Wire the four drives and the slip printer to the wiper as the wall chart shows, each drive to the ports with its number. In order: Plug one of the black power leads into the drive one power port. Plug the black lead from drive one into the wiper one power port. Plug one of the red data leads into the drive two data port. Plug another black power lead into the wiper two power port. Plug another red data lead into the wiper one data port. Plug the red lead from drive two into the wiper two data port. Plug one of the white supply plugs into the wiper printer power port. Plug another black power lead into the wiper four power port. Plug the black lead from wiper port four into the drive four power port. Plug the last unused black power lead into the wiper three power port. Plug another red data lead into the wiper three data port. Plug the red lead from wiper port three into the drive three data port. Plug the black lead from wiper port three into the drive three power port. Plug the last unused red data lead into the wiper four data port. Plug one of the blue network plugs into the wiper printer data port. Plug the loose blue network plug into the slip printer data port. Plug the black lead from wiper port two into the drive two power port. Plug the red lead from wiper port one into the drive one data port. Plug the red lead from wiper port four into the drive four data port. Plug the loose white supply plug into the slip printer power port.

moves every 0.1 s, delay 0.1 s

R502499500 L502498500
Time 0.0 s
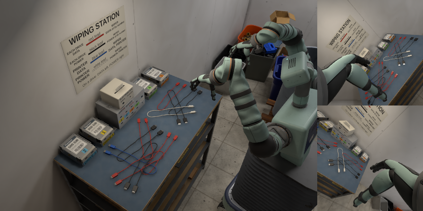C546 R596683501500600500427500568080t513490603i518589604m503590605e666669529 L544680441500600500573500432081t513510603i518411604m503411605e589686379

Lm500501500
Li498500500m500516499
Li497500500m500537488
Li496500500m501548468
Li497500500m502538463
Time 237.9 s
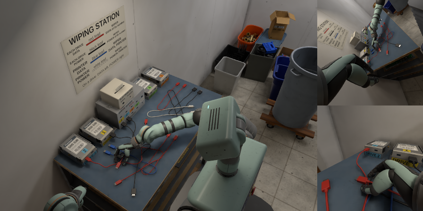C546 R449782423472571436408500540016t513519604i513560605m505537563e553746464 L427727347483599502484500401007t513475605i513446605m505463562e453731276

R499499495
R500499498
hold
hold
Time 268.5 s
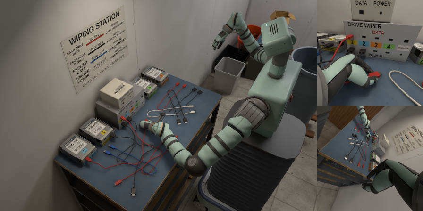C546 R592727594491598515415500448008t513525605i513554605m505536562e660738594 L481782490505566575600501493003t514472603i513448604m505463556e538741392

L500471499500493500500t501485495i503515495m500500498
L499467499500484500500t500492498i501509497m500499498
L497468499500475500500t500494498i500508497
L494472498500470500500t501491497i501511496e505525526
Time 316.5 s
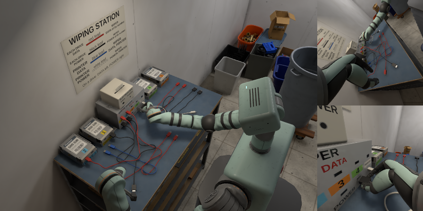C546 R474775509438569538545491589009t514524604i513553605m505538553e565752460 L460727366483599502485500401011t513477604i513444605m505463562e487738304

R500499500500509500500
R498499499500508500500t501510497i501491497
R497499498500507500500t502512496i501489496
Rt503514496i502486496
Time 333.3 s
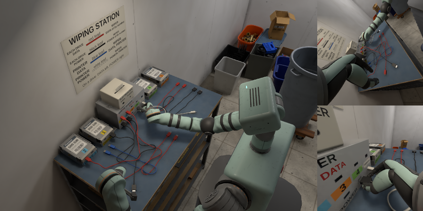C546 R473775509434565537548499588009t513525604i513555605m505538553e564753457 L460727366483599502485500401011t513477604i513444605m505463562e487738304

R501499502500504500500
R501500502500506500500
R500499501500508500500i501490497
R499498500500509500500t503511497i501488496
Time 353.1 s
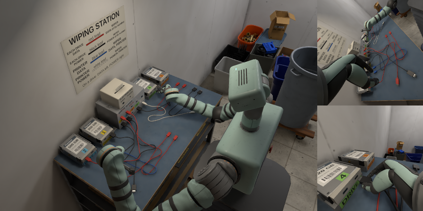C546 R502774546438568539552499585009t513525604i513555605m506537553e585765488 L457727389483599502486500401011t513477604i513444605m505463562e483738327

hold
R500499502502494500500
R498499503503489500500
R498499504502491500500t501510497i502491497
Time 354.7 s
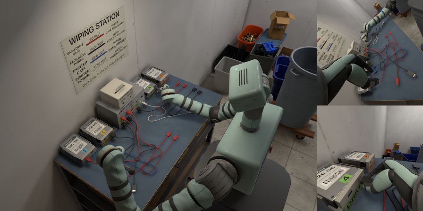C546 R499774548441567545558496582008t512526604i513555605m506537553e580764486 L457727389483599502485500401011t513477604i513444605m505463562e483738327

Rt503519493i503480493
R500499501500500501500
R500500501501499505500
R501500501503497509500e513502506
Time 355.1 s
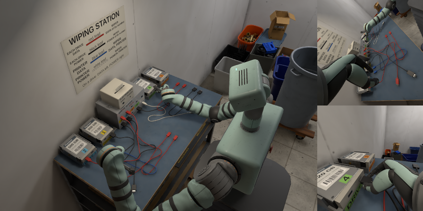C546 R499774548440566545558497582007t512526604i512555605m506537553e581764487 L457727389483599502485500401011t513477604i513444605m505463562e483738327

R501500501504497510500
R501501501504499510500e509505499
R499500501500501509500e499505491
R498499501497502505500
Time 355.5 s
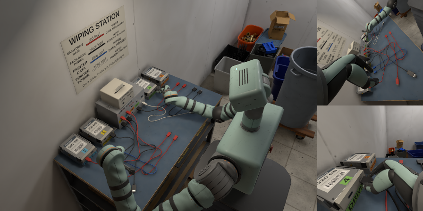C546 R499774548431555547556501583007t511526604i512555605m506537553e585766486 L457727389483599502486500401011t513477604i513444605m505463562e484738327

R498498501501500501500
R497499502504497498500
R497499502501499499500t506518493i504480492
R497499502497502502500
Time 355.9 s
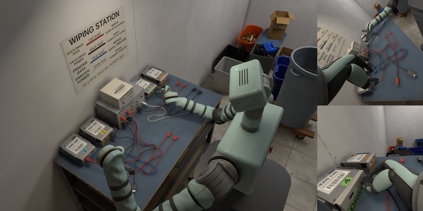C546 R499774549430554547556500583007t511526603i512555605m506537553e584766485 L457727389483599502485500401011t513477604i513444605m505463562e484738327

R497499501497502503500
hold
hold
hold
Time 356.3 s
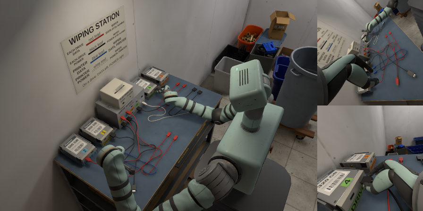C546 R499774549430554547558504581007t512526603i514555605m506537553e584766485 L457727389483599502485500401011t513477604i513444605m505463562e484738327

R497500501500501501500t506527488i504471486
R497500501501503502500t507534482i506465480
R496500501501503503500i506464479
R496500502500502503500t508535481
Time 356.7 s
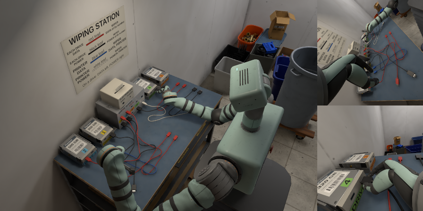C546 R498774548430552550561505579006t511527603i513554605m506537553e582766484 L457727389483599502486500401011t513477604i513444605m505463562e484738327

R495499503497503503500
R493499503495504504500
R492500504499502501500
R492500505503498498500t507534481
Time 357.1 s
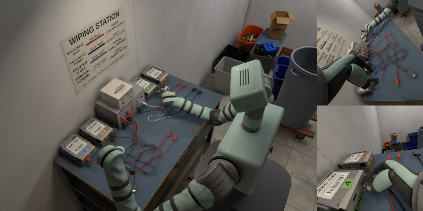C546 R497774549431551551564509576006t511527603i513554605m506537553e579765483 L458726389483599502485500401011t513477604i513444605m505463562e484738327

R492501505501500499500
R493500503496503503500
R494501503
hold
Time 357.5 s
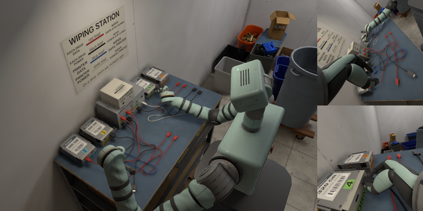C546 R497774549432551552565511575005t508528602i513555605m506537553e578764482 L458726389483599502485500401011t513477604i513444605m505463562e484738327

hold
R497501502501497499500
R499501501503495498500
R501501500504494497500
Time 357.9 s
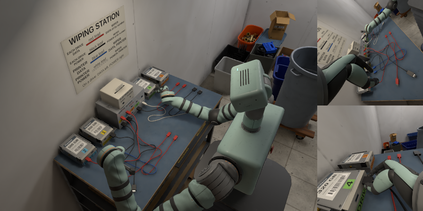C546 R497774549431552551563509577006t509528603i513555605m506537553e579765483 L457727389483599502486500401011t513477604i513444605m505463562e484738327

R502501498504494497500
R501501498503496499500
R500500499501498500500
hold
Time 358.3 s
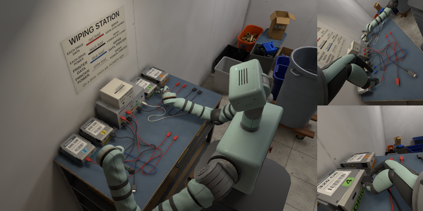C546 R497774549430551549559504581006t512527603i513555605m506537553e582766484 L457727389483599502486500401011t513477604i513444605m505463562e484738327

R500499499500499500500
hold
R501499500500500500500
hold
hold
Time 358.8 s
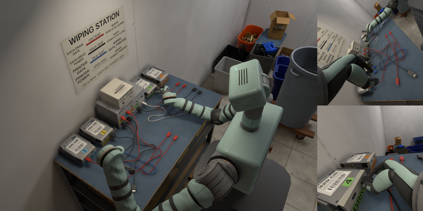C546 R497774549430551549559503581006t512527603i513555605m506537553e583766484 L457727389483599502486500401011t513477604i513444605m505463562e484738327

hold
hold
Rt505534481
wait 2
Rt503533483i506465481
Rt501517494i502482494
Rt501500500i500500501
Rt500499500i500501500
R501499500t501499500i501501500
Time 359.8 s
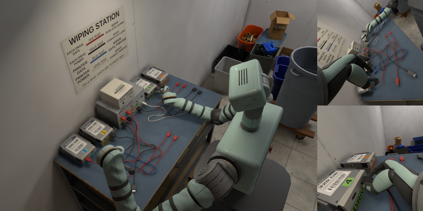C546 R497774549430551549559503581008t511526603i513556606m506537553e583766484 L457727389483599502486500401011t513477604i513444605m505463562e484738327

Rt500498499i501501499
Rt500497500i500502500
Rt500492501i500505500m500499504
Rt501493501i500506500m500499506
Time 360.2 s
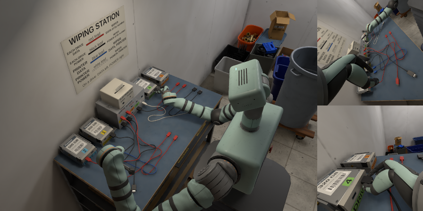C546 R497774549430552549559503581012t512523603i513559605m506537553e583766484 L457727389483599502485500401011t513477604i513444605m505463562e484738327

Rt501495501i500503500m500499507
Ri500499500m500500505
Ri499498500m500500504
hold
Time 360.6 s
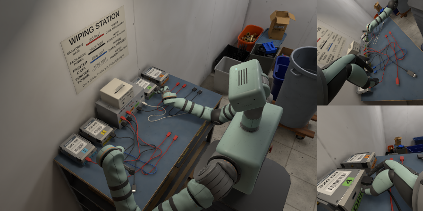C546 R497774549430552549559503581019t512517604i513562605m506536560e583766484 L457727389483599502486500401011t513477604i513444605m505463562e484738327

R506491497500499500500
R512480493499497499500
R517474491498490496500
R520472491496479492500e526502515
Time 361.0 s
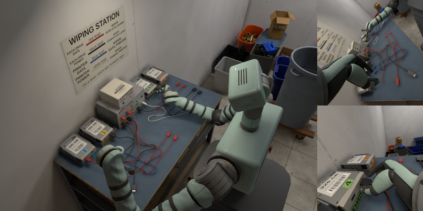C546 R501767546428554543553503585019t512517604i512561605m506536562e587768483 L457727389483599502485500401011t513477604i513444605m505463562e484738327

R520474491495472489500e531497524
R518477492496468487500e528492528
R517479493497467486500e525487531
R516481493499468486500e523483533
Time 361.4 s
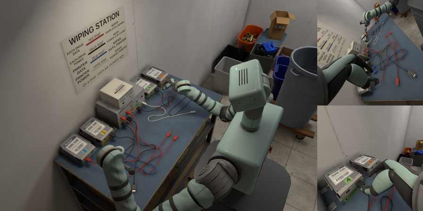C546 R508759542427568511517503599019t512517604i512561605m506536562e599765495 L457727389483599502485500401011t513477604i513444605m505463562e484738327

R514482493500468487500
R513482492501467487500
R513482492504467487500
R513484493505468487500
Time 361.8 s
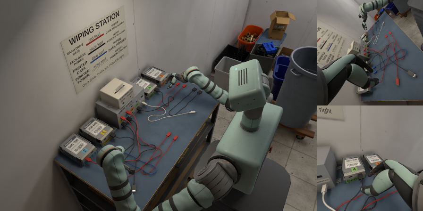C546 R514752537445582481469502595019t512517604i512561605m506536562e607756508 L457727389483599502485500401011t513477604i513444605m505463562e484738327

R513484493506468488500
R513484492508468489500
R513485491509468490500e502478515
R512484491510468491500e499481513
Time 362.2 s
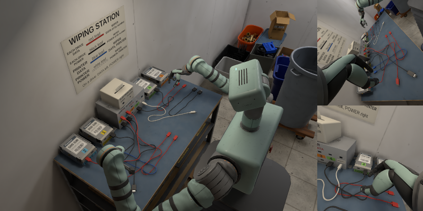C546 R521747533473592471429501570019t512517604i512561605m506536562e610745516 L457727389483599502485500401011t513477604i513444605m505463562e484738327

R513484491511468493500e499482511
R513485490512468494500e499484510
R514484489513468496500e500486508
R515484488513468498500e501488506
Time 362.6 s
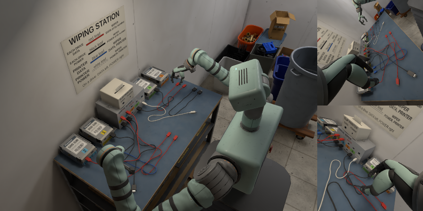C546 R527741529496598482404501529019t512517604i512561605m506536562e611738520 L457727389483599502485499401011t513477604i513444605m505463562e484738327

R516483488513468499500e502489505
R517483487513468500500e503491505
R518482486512469502500e505493504
R520481487512471504500e507493503
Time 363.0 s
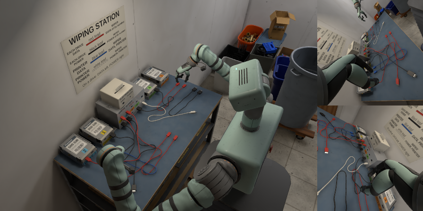C546 R534734524500600502402500481019t512517604i512561605m506536562e613735522 L457727389483599502485500401011t513477604i513444605m505463562e484738327

R519482488510475504500e507494502
R517485489507481503500
R511490492504488502500
R505495497
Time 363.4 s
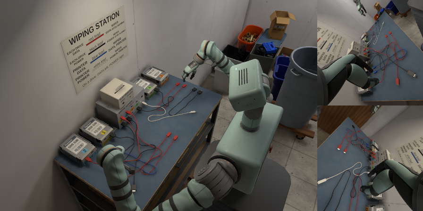C546 R541727519491598515414500449019t512517604i512561605m506536562e617733523 L457727389483599502485500401011t513477604i513444605m505463562e484738327

hold
hold
hold
hold
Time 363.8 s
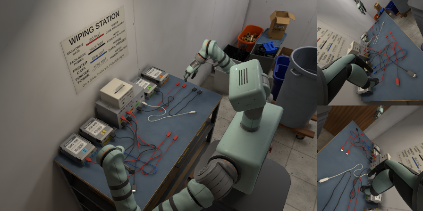C546 R541727519491598515415500447019t512517604i512561605m506536562e617732523 L457727389483599502485500401011t513477604i513444605m505463562e484738327

R501498499
R501498498
hold
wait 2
B500498500
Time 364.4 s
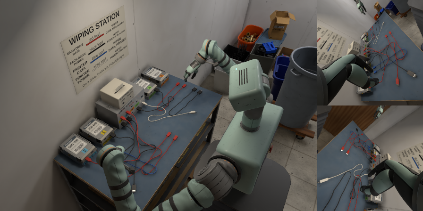C546 R541727519491598515415500447019t512517604i512561605m506536562e617732523 L457727389483599502486499401011t513477604i513444605m505463562e484738327

B500492500
B500485500
B500477500
B500469500
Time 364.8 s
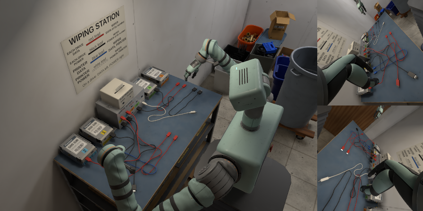C546 R543726522491598515415500447019t512517604i512561605m506536562e620732528 L459727392483599502485500401011t513477604i513444605m505463562e487738332

B499463500
B499457500
B499450500
B499445500
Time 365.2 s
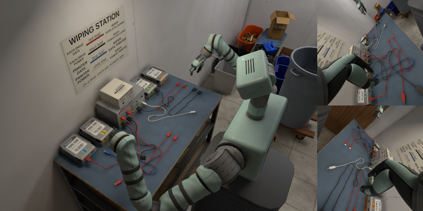C546 R554727537491598515415500447019t512517604i512561605m506536562e631732544 L470727407483599502485500401011t513477604i513444605m505463562e498738348

B500441500
B500437499
B499434499
B499432500
